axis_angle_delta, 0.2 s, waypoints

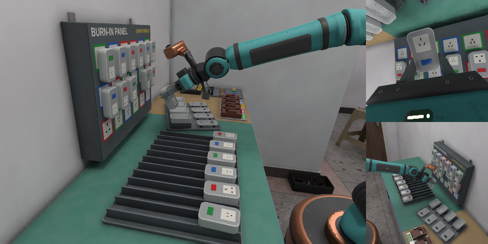R 758 -418 198, 65 -49 -58, 54 84 -9, 53. Camera 927 427 437, -24 -89 -39, -97 25 4

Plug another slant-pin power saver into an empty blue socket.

position: 2.5 -1.8 2.2; rotation: -0.36 -0.90 0.25 12.1; gripper: 4.7
